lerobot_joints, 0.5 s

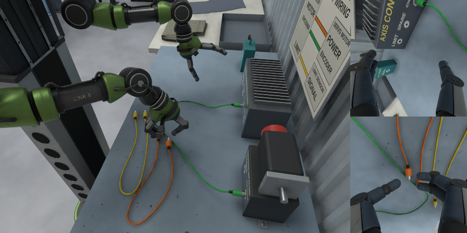R joints -41 -22 106 -25 -50 -139, 324 -63 75, 0 1 -100, -98 -19 0, 29, tips 0 -23 130, 12 23 130, -12 23 130. L joints 13 -21 114 10 -88 7, 431 266 146, 70 11 -71, -64 -35 -68, 126, tips 0 75 145, 12 -74 147, -12 -74 147. Torso joints 844. Base. Camera 460 -522 645, -16 68 -71, 98 19 -4
{"right_j1.pos": -41.1, "right_j2.pos": -22.2, "right_j3.pos": 105.6, "right_j4.pos": -25.1, "right_j5.pos": -50.2, "right_j6.pos": -139.4, "right_grip.pos": 23, "right_thumb_x.pos": 0.0, "right_thumb_y.pos": -23.5, "right_thumb_z.pos": 129.7, "right_index_x.pos": 11.5, "right_index_y.pos": 22.7, "right_index_z.pos": 130.5, "right_middle_x.pos": -11.5, "right_middle_y.pos": 22.8, "right_middle_z.pos": 130.5, "left_j1.pos": 12.8, "left_j2.pos": -20.9, "left_j3.pos": 113.6, "left_j4.pos": 10.0, "left_j5.pos": -87.6, "left_j6.pos": 6.5, "left_grip.pos": 100, "left_thumb_x.pos": 0.0, "left_thumb_y.pos": 75.2, "left_thumb_z.pos": 145.4, "left_index_x.pos": 11.5, "left_index_y.pos": -74.1, "left_index_z.pos": 146.5, "left_middle_x.pos": -11.5, "left_middle_y.pos": -74.1, "left_middle_z.pos": 146.5, "t1.pos": 844.1, "forward.pos": 0.0, "left.pos": 0.0, "turn_left.pos": 0.0}

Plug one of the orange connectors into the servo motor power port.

{"right_j1.pos": -40.7, "right_j2.pos": -22.4, "right_j3.pos": 105.8, "right_j4.pos": -24.8, "right_j5.pos": -49.8, "right_j6.pos": -139.9, "right_grip.pos": 23, "right_thumb_x.pos": 0.0, "right_thumb_y.pos": -23.5, "right_thumb_z.pos": 129.7, "right_index_x.pos": 11.5, "right_index_y.pos": 22.5, "right_index_z.pos": 130.4, "right_middle_x.pos": -11.5, "right_middle_y.pos": 23.6, "right_middle_z.pos": 130.5, "left_j1.pos": 12.1, "left_j2.pos": -20.9, "left_j3.pos": 113.7, "left_j4.pos": 9.8, "left_j5.pos": -87.6, "left_j6.pos": 7.1, "left_grip.pos": 100, "left_thumb_x.pos": 0.0, "left_thumb_y.pos": 75.2, "left_thumb_z.pos": 145.4, "left_index_x.pos": 11.5, "left_index_y.pos": -74.1, "left_index_z.pos": 146.5, "left_middle_x.pos": -11.5, "left_middle_y.pos": -74.1, "left_middle_z.pos": 146.5, "t1.pos": 844.2, "forward.pos": 0.0, "left.pos": 2.0, "turn_left.pos": 0.0}
